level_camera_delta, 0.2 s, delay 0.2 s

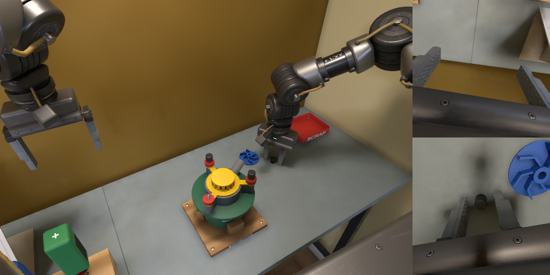R 192 618 612, 0 100 0, -85 0 53, 36. L -291 346 376, 0 100 0, -91 0 -41, 110. Camera 1432, -3 65 76, 100 4 0

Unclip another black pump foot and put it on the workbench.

R500440499500500500500 L500500500
